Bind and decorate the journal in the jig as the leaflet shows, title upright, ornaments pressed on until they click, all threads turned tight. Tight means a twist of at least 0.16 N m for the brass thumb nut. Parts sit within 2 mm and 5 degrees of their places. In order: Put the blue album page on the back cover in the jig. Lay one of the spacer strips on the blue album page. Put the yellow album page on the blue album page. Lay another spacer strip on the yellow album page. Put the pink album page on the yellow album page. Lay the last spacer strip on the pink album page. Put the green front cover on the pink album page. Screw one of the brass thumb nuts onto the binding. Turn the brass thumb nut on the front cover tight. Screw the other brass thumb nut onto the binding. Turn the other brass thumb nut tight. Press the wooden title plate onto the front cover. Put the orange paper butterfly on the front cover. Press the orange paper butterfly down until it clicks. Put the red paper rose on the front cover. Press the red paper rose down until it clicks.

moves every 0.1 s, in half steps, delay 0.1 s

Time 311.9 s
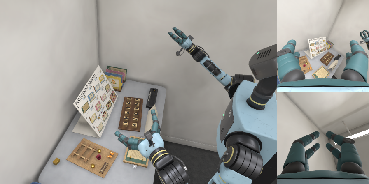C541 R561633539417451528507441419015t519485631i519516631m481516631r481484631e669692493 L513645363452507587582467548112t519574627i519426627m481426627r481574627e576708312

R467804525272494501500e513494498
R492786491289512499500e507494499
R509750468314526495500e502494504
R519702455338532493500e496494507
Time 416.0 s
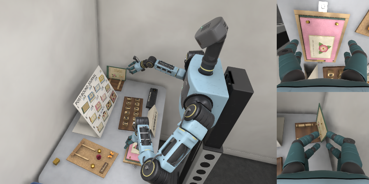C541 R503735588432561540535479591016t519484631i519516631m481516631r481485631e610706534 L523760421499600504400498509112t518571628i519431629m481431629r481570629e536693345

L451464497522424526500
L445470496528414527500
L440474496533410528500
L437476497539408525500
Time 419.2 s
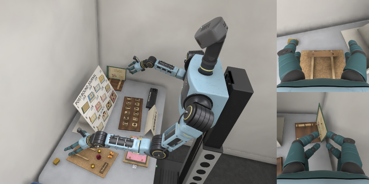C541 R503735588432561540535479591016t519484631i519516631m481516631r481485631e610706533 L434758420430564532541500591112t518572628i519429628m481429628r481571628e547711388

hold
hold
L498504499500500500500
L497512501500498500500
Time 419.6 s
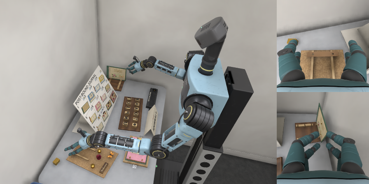C541 R503735588432561540535479591016t519484631i519516631m481516631r481485631e610706534 L434759420430564532541500591112t518572628i519429628m481429628r481571628e547711388

L495524501
L494532503500496500500
L495534501
L497532501
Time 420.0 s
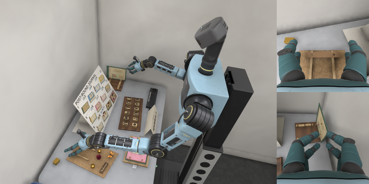C541 R503735588432561540535479591016t519484631i519516631m481516631r481485631e610706534 L433763420430565531540500592112t518572628i519429628m481429628r481571628e545710389

L499524497
L501518498
hold
hold
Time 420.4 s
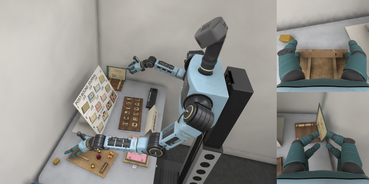C541 R503735588432561540535479591016t519484631i519516631m481516631r481485631e610706534 L432767421430565530540500592112t518572628i519429628m481429628r481571628e543709389

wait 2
Lm500506503r500493503
hold
Lm500505502r500494502
Lr500496501
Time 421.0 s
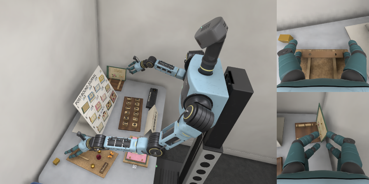C541 R503735588432561540535479591016t519484631i519516631m481516631r481485631e610706534 L432768421430565530540500592112t518572628i519429628m481432630r481567629e543709389

hold
Lm500502500r500497501
Lr500496501
hold
Lm500503501
Lm500504501
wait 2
L502494497
L502486497
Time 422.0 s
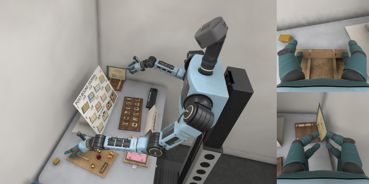C541 R503735588432561540535479591016t519484631i519516631m481516631r481485631e610706534 L432768421430565530540500592112t518572628i519429628m481435630r481563630e543709389

L501474498
L503462499
L513454498497502501500
L528448495495506501500
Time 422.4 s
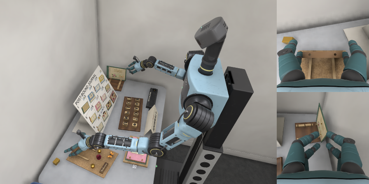C541 R503735588432561540535479591016t519484631i519516631m481516631r481485631e610706534 L432763421430565530540500592112t518572628i519429628m481435630r481564630e544710389

L554446490489512503500
L580448485485520503500
L608452481480528503500
L626458480478536502500e595524434
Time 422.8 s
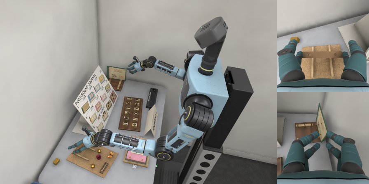C541 R503735588432561540535479591016t519484631i519516631m481516631r481485631e610706534 L442754419431566531547507588112t518572628i519429628m481435630r481564630e553714387

L638466480479542500500e595514418
L643474480480550498500
L645484479485556494500
L644490478491562492500
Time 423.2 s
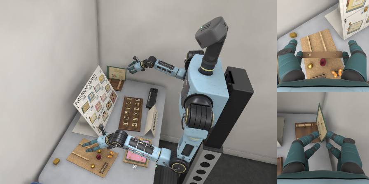C541 R503735588431561540535479591016t519484631i519516631m481516631r481485631e610705533 L466748415440570538567518572112t518572628i519429628m481435630r481564630e570717375

L642496477497566489500
L639502478501570487500
L635508478507572483500
L629514479512574484500
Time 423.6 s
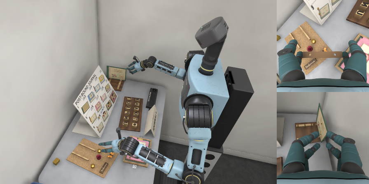C541 R503735587431561540535479591016t519484631i519516631m481516631r481485631e610705534 L490748412462575555590515541112t518572628i519429628m481435630r481564630e581713356

L625522479519574483500e514462434
L618528479521570484500e508472454
L600534481521562487500
L582538485519550488500
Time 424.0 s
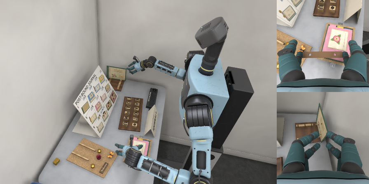C541 R503735587431561540535479591016t519484631i519516631m481516631r481485631e610705534 L512752409496571571600504501112t518572628i519429628m481435630r481564630e585706344

L556542490514534492500
L533540494508520493500
L515532497
L505522499
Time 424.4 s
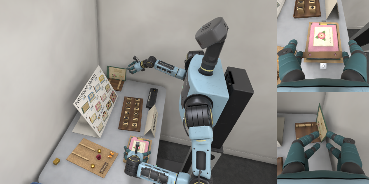C541 R503735587432561540535479591016t519484631i519516631m481516631r481485631e610706534 L522759408514565575598500482112t518572628i519429628m481435630r481564630e585705342

L503512499
hold
hold
L501500498
hold
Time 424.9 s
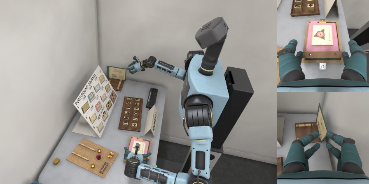C541 R503735587432561540535479591016t519484631i519516631m481516631r481485631e610706534 L522761408515564575598499481112t518572628i519429628m481435630r481564630e584705343

hold
L502502501499500502500
L503506502498502503500
L503506502
L503506499
L503506499
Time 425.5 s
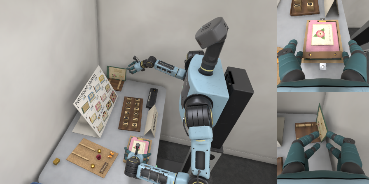C541 R503735587432561540535479591016t519484631i519516631m481516631r481485631e610706534 L522762408514565574598501481112t518572628i519429628m481435630r481564630e584706343

L503510499
L501512498
L501512498
L502508501
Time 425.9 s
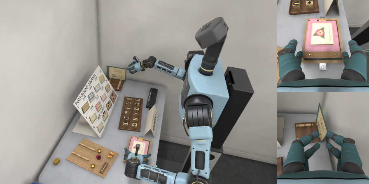C541 R503735587432561540535479591016t519484631i519516631m481516631r481485631e610706534 L522763408514565574598501481112t518572628i519429628m481435630r481564630e584706343

hold
L500502500
L497500498
L498500496
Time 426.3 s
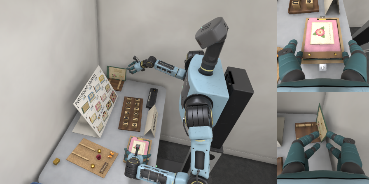C541 R503735587432561540535479591016t519484631i519516631m481516631r481485631e610706534 L522764408514565574598501481112t518572628i519429628m481435630r481564630e584706344

L503500495
L505500496
L505502499
L503502502
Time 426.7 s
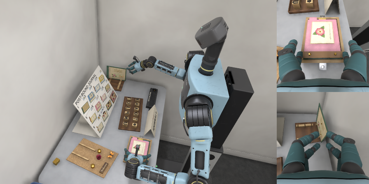C541 R503735587432561540535479591016t519484631i519516631m481516631r481485631e610706534 L522764408514565574598501481112t518572628i519429628m481435630r481564630e584706344

L501502505
L498500503
L497500498
L499500495
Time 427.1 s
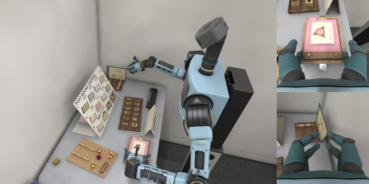C541 R503735587432561540535479591016t519484631i519516631m481516631r481485631e610706534 L522765408514565574598501481112t518572628i519429628m481435630r481564630e584706344

L501500494
L502502497
L503504499
L503504502
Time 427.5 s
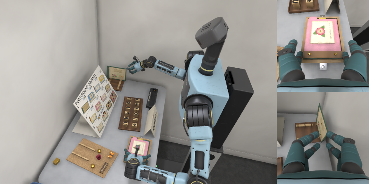C541 R503735587432561540535479591016t519484631i519516631m481516631r481485631e610706534 L522765408514565574598501481112t518572628i519429628m481435630r481564630e583706344

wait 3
L501500498r500497501
Lm500501500r500499500
Lt500501500m500499500r500501500
Lt500503498i500497498m500497500r500503500
Lm500496500r500504500
Lt500501499i500501500
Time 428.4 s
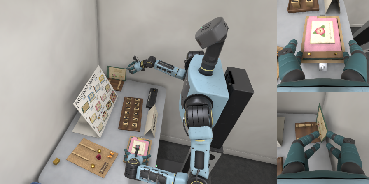C541 R503735587432561540535479591016t519484631i519516631m481516631r481485631e610706534 L522766408514565574598501481112t518573628i519428628m481434629r481565630e583706344

Lt500499501i500501501m500494498r500506498
Rm500498499 Lt500498501m500496498r500504498
R497504505t500503499i500495499m500493498r500505499 Lm500498499
R493508512500502500500t500499500i500501500m500499499r500499500
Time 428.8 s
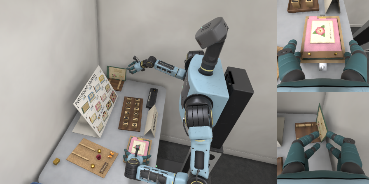C541 R503735587432561540535479591016t519484631i519516631m481516631r481485631e610706534 L522766408514565574598501481112t518573628i519428628m481428628r481571628e583706344

R484518523500504500500t500504499i500494498m500494498r500505498 Lt500499500
R478524531t500499501i500501501m500503501r500498501
R475530532500504500500
R474532529499504502500
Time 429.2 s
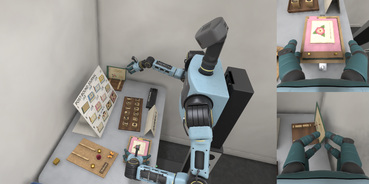C541 R500739592432561541537479591012t519485631i519514630m481513630r481487630e606706535 L522766408514565574598501481112t518571628i519428628m481428628r481572628e583706344

R474532522
R474530513
R474526508498500499500
R477522503498496499500
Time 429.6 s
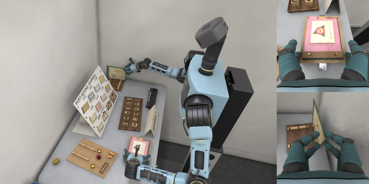C541 R495745596433561542538480590015t519484631i519515631m481515631r481485631e599706535 L522766408514565574598501481112t518571628i519428628m481428628r481572628e583706344

R481516501495492501500
R489510499490488501500
R496502500487484502500e503470539
R499498497485482503500
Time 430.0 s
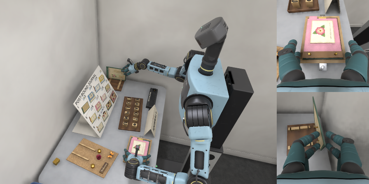C541 R491748596431562536534484593015t519484631i519515631m481515631r481485631e596705537 L522766408514565574598501481112t518571628i519428628m481428628r481572628e584706344

R502498497485480503500
R503498495485482503500
R502496497487484502500
R502496497490490501500
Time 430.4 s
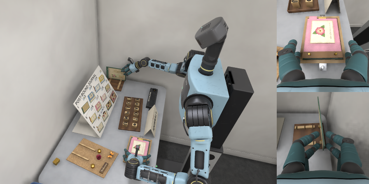C541 R491748595426564523524493597015t519484631i519515631m481515631r481485631e597700544 L522766408514565574598501481112t518571628i519428628m481428628r481572628e584706344

R501496498495494501500
hold
hold
hold
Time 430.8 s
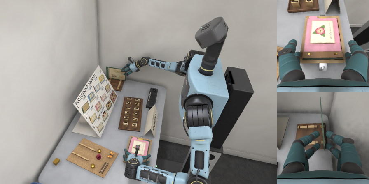C541 R491748595425564518520496598015t519484631i519515631m481515631r481485631e596698545 L522766408514565574598501481112t518571628i519428628m481428628r481572628e584706344

Rt500506500i500494500m500495500r500505500
hold
Rt500506500m500495500r500505500
Rt500506500i500494500m500495500r500505500
Rt500506500i500494500m500500499r500505500
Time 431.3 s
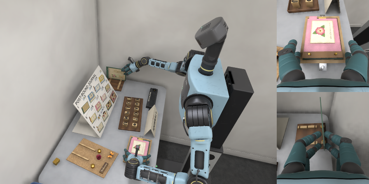C541 R491748595425564518520496598004t519490631i519510631m481512631r481489631e596698545 L522766408514565574598501481112t518571628i519428628m481428628r481572628e584706344

Rt500503500m500501500r500505500
Rt500505498i500494497m500493498r500505498
Rt500512494i500482490m500481492r500515492
Rt500519488i500472481m500471484r500524484
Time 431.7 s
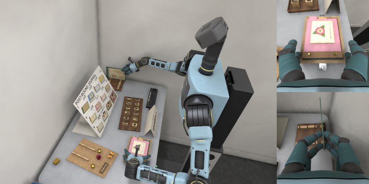C541 R491747595425564518520496598000t519493632i519508632m481511631r481494631e596698545 L522766408514565574598501481112t518571628i519428628m481428628r481572628e583706344

Rt500521487i500469479m500470481r500526482
hold
Rm500471482r500525483
hold
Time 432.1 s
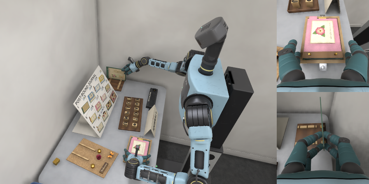C541 R491748595425564518520496598000t519494631i519507631m481509631r481496630e596698545 L522766408514565574598501481112t518571628i519428628m481428628r481572628e584706344

hold
R501494498 L501490498t500508495i500493495m500493495r500507495
R502486497 L503478499
R501472494 L502458501500502504500
R500458491 L500442504500504509500
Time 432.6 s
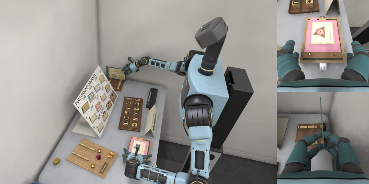C541 R491747595425564518520496598000t519494631i519507631m481509631r481496630e596698545 L522763408514565574598501481112t518578624i519423624m481423625r481577624e584706343

R499440486 L498432512501514523500
R499426481 L496432523500526541500
R498410483 L493436537500540564500
R499404481 L488444549500550581500
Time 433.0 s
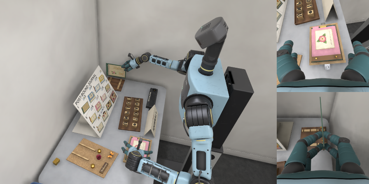C541 R491736592425564518520496598000t519494631i519507631m481508631r481496630e599696547 L521752411510568572594517471112t518579623i519421623m481421623r481579623e585704340

R504400477498496499500 L486448557497558590500
R513408466495492497500e522470522 L485450558494562596500e486498497
R523422444493488496500 L487448559488564597500e479500497
R534438420490482494500 L487448559484566597500e471500498
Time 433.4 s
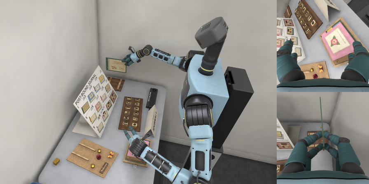C541 R492720588426565515518497598000t519494631i519507631m481508631r481496630e602692550 L518744421497572569557558442112t518579623i519421623m481421623r481579623e583703339

R542452397487478490500 L487450559481566595500e460502498
R546462383484472488500r500524484 L485450558477566593500e451504502
R543468375482470487500 L485450558472566590500e442510509
R541472371479466488500 L485450558467568590500e435512518
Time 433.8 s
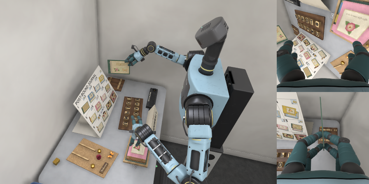C541 R499712571428570501505504600000t519494631i519507631m481508631r481496630e609690551 L515735431481575564492564423112t518579623i519421623m481421623r481579623e577703339

R538476369477464487500 L485450558464568588500e429514528
R533480369474460485500 L487450559459568585500
R527482368472456484500 L487450559455566583500
R521484367469454485500 L484450560452566581500
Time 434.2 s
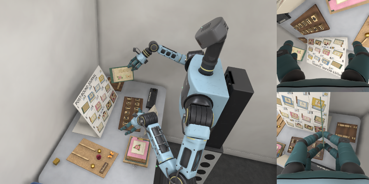C541 R505708548436574478486517597000t519494631i519507631m481508630r481496630e613689550 L512726442466575557435526428112t518579623i519421623m481421623r481579623e565705343

R514488366469452485500 L484452560447566578500
R510492365467450486500 L485452558442566577500
R503496370464450486500 L487450559437566575500
R493502374461448487500 L487452559434566571500e404476583
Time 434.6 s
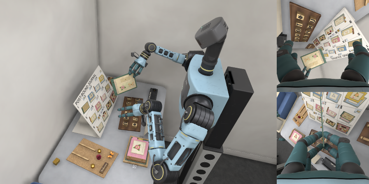C541 R507706525454573449462536585000t519494631i519507631m481508630r481496630e607688553 L509718452452573549413469461112t518579623i519421623m481421623r481579623e548706353

R481510383461448487500 L485454558433564565500e409468586
R469516393460448489500 L482460556436558560500
R457524406462452490500 L478470550444548551500
R452526419466456492500 L479484541457538540500
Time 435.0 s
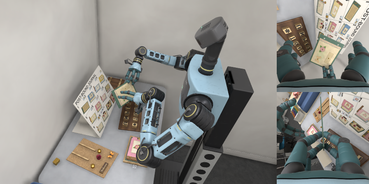C541 R504708505479561424444556561000t519494631i519507631m481508630r481496630e593691551 L506711463440569540429431512112t518579623i519421623m481421623r481579623e532701368

R457524439473466494500 L481496529473524524500
R467516456481476496500 L486504517487512511500
R483508477
L499502502
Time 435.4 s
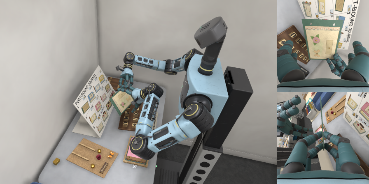C541 R497712495498548413436567539000t519494631i519507631m481508630r481496630e576696543 L502710468436567537442426534112t518579623i519421623m481421623r481579623e525696375

R500500496
hold
L502500497500500500500
L499502497
L497506501499500502500
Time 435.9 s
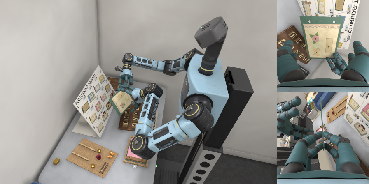C541 R497713494498548412436567538000t519494631i519507631m481508630r481496630e574696542 L502710468436567537442426534112t518579623i519421623m481421623r481579623e525696376

L492512502
R503498499t500519489i500469479m500471481r500524485 L484522507498498503500
L478532510497496505500
L474536513497496505500
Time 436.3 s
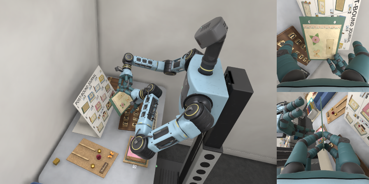C541 R497713494498548412436567538000t519494631i519507631m481508630r481495630e574696542 L500712469435567537443425534112t518579623i519421623m481421623r481579623e525696376

L474534513
L477526512
L481520510
L485516505
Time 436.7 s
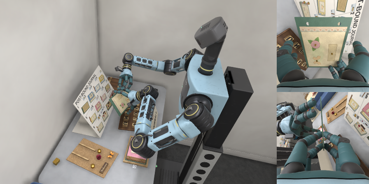C541 R496713494498548412436567538000t519494631i519506631m481508630r481495630e574696542 L495718472433566534444425534112t518579623i519421623m481421623r481579623e525697378

L492510502
L496506500
hold
hold
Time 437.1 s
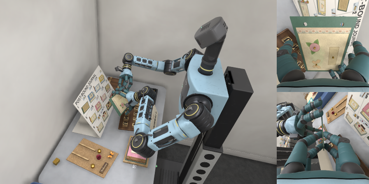C541 R497713494498548412436567538000t519494631i519506631m481508630r481495630e574696542 L493721473433566535444425534112t518579623i519421623m481421623r481579623e525697378

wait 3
L502498497
hold
hold
L502498497t500488507i500512507m500512507r500489507
hold
Lt500492505i500508505m500508505r500492505
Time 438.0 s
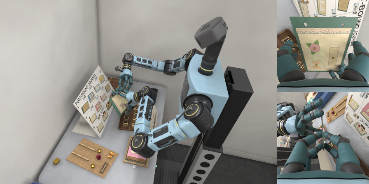C541 R497713494498548412436567538000t519494631i519506631m481508630r481495630e574696542 L493721473433566535444425534112t518577624i519422624m481423624r481577624e525697378

Lt500499500i500504501m500504501
Lt500499500i500503501m500503501r500497501
Ri500469478r500523486 Lt500496502i500506503m500506503r500494503
hold
Li500505502m500505502
